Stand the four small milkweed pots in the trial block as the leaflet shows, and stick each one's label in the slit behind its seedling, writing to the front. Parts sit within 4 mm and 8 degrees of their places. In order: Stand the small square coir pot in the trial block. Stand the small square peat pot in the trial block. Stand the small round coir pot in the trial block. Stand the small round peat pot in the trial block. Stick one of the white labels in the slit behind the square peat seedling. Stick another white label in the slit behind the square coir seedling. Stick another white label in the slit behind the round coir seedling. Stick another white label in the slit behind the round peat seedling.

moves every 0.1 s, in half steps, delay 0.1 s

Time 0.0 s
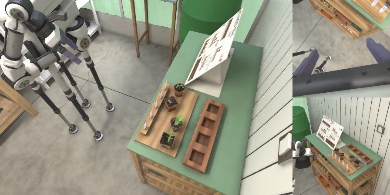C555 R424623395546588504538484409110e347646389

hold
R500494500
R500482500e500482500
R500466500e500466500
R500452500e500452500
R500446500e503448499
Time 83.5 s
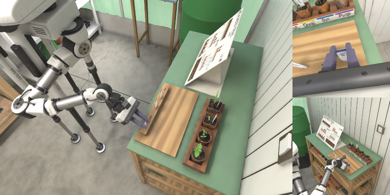C555 R493676340574557464456500410022e361659358

R499418502
R512414497
R536418491
R565436485
R592460480
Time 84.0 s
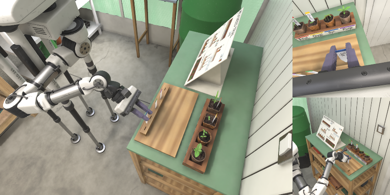C555 R499655338574558464456500410022e370644350

R605482475500500500500
R611492473
R611498473
R611500476
R611504476
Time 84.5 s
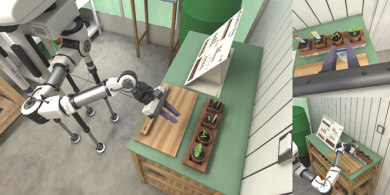C555 R531652331574558465457500410022e398640341

R611506473
R606510474
R601512475
R583524480
R558538486500500500500
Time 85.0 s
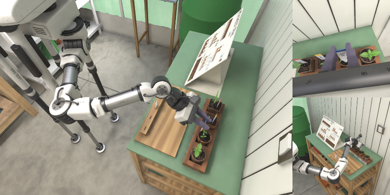C555 R555655325574558464457500410022e423639341

R531546491
R512544494
R503534499
hold
hold
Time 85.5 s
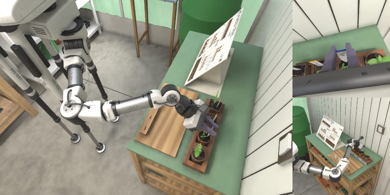C555 R559664324574558464457500410022e427644342

R498500499
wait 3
R501498498
R504496495
R504498495
R503504499
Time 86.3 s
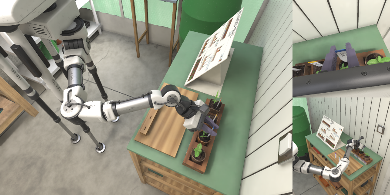C555 R559663323574558464456500410022e427644342

R500506500
R500506500
R500506500
R500506500
R500506500
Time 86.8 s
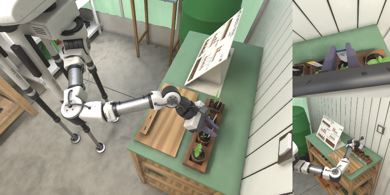C555 R559665323574558464457500410022e427645342

R500508500
R500512500501502498500
R500500500500500500500
hold
hold
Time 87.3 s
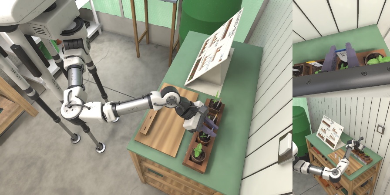C555 R559665323574557464457500410022e427645342

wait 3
R501500498
hold
R503500499
hold
hold
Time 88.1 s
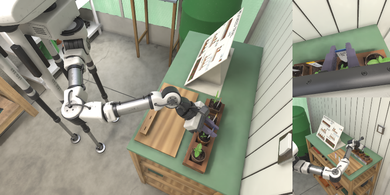C555 R559665323574557464457500410022e427645342

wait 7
R499500502
R497500501
hold
hold
hold
R499500502
hold
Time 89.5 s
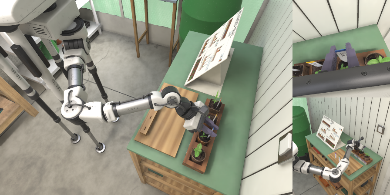C555 R559665323574557464457500410022e427645342

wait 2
R500498500
R500496500
R501494498
hold
R501500498
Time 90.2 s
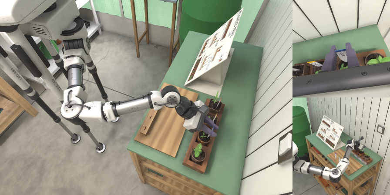C555 R559664323574557464457500410022e427644342

R500502500
R500504500
R500506500
R500508500500502500500
R500508500
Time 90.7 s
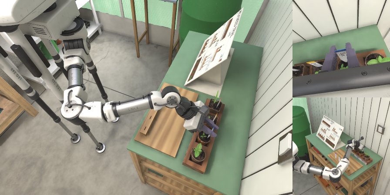C555 R559665323574557464456500410022e427645342

R500510500
R500500500
hold
hold
hold
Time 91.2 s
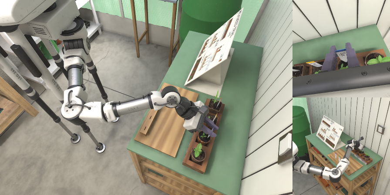C555 R559665323574557464456500410022e427645342

hold
hold
R501500498
hold
hold
R502500501
hold
R503500499
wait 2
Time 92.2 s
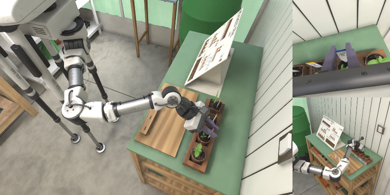C555 R560665323574557464456500410022e427645342

hold
hold
R499500502
hold
R497500501
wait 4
R497500501
hold
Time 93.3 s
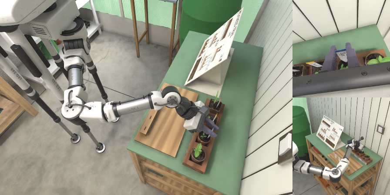C555 R559665323574557464456500410022e427645342

hold
R500502500
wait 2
R500500500
R500498500
R500496500
hold
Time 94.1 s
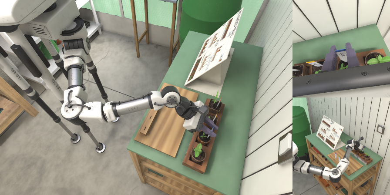C555 R559664323574557464456500410022e427645342

R503498499
R503502499
R500504500
R499506502
R500506500
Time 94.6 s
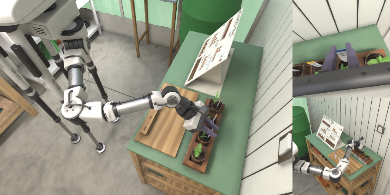C555 R559665323574557464456500410022e427645342

R500508500
R500500500
hold
hold
hold
hold
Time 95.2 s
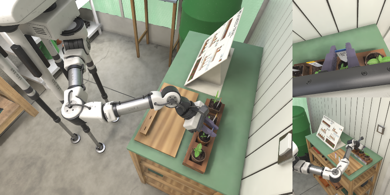C555 R559665323574557464456500410022e427645342

hold
hold
R503500499
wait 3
R503500499
hold
hold
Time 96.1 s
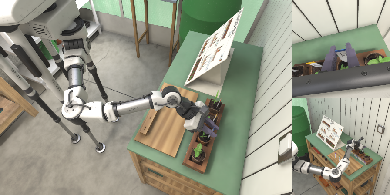C555 R560665323574557464456500410022e428645342

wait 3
R497500501
hold
hold
R500502500
R499502502
R497500501
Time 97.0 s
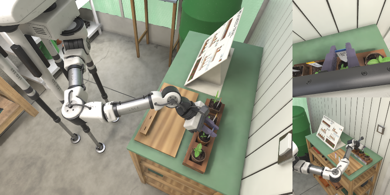C555 R559665323574557464456500410022e427645342

hold
hold
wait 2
R499500502
hold
hold
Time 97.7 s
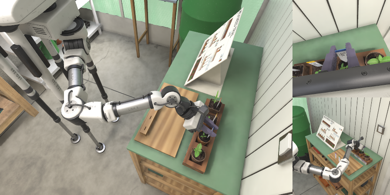C555 R559665324574557464456500410022e427645342

hold
hold
R498500499
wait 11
R502502501
hold
hold
R501500498
hold
hold
hold
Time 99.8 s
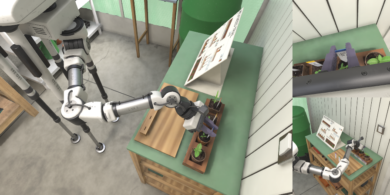C555 R559665323574557464456500410022e427645342

R500500500
R500502500
hold
R500504500
R501506503501500498500
R501508503
R499510502499502497500
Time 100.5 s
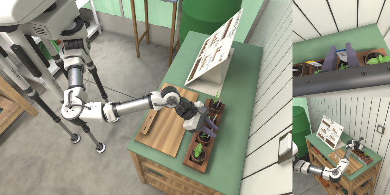C555 R559666324574557464456501410022e427646342

R499510502
R499512502
R498512499501500498500
R498512499
R498510499
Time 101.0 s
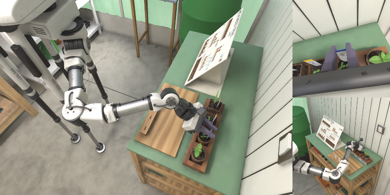C555 R559669324575556463455501411022e426649342

R500512500
R500512500
R500512500
R500512500498502499500
R500512500
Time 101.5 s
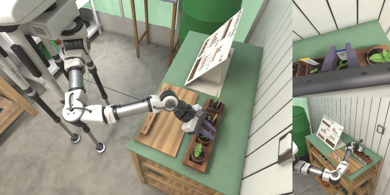C555 R559672324575556463455501411022e426651342

R502510501500500500500
R500508500
R500506500
R500504500
hold
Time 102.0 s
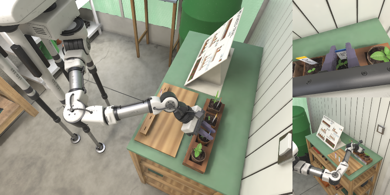C555 R559674324574555463455501411022e426652342

R500502500
hold
hold
R500500500500500500510
hold
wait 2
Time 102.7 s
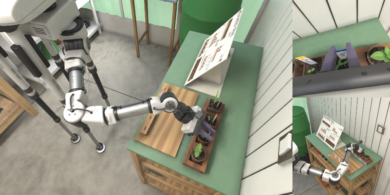C555 R559674324574555463455501411032e426652342

hold
hold
R485474508
R467448517
R448434535502500505500
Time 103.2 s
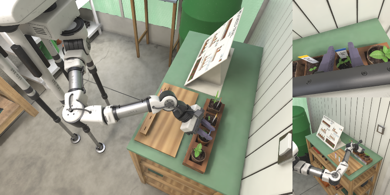C555 R556669326575555463455501411032e423650342

R437440552504500511500
R428458576507498517500
R420476592511498523500
R417490602512498526500
R417498607513498528500
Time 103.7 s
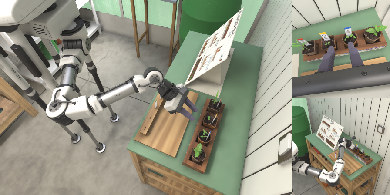C555 R535659348564570468455500411032e414639340

R417504608515498529500
R417504607515498529500e497456501
R420504601513498528500
R425504595511498528500
R435508584510498525500
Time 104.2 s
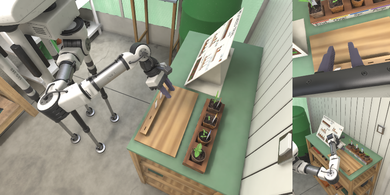C555 R516660372548585477456500410032e413630340

R446512570510498520500
R464524547506500514500
R478530527505500509500
R491524514
hold
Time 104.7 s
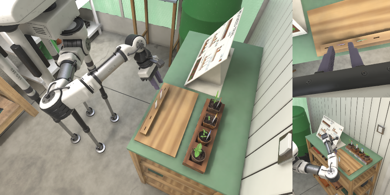C555 R508665384538591482457500410032e416630340

hold
hold
R507518499e504500502
R515536496
R517548493
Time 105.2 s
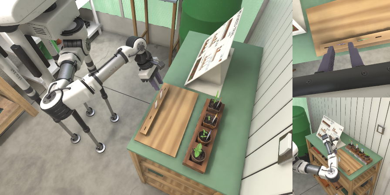C555 R509669383538591482457500410032e416631340

R516550494
R511544496
R508532497
R504516497
hold
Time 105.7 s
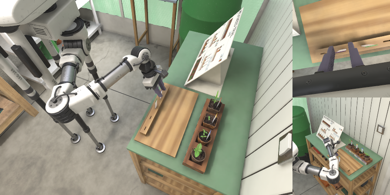C555 R512679382538591482457500410032e417637340

R500500500
hold
R500500500500500500487
hold
hold
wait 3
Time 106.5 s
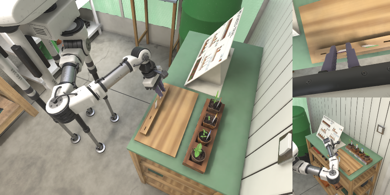C555 R512679382538591482457500410022e417637340

R500496500
R500474500
R500446500
R500420500
R499406497e506444505
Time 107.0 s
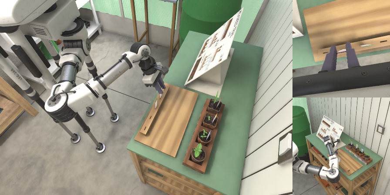C555 R512666382538591482457500410022e418632340

R501396498
R501388498
R500384496
R499384488e506438514
R498392472500502500500
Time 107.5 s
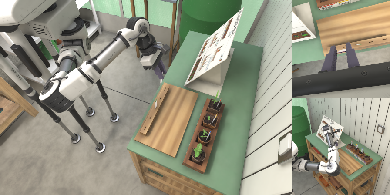C555 R512636381538591482457500410022e420617343

R497406452
R503442421
R512478397498502499500e478508496
R528500387e487512496
R541502389e505510498
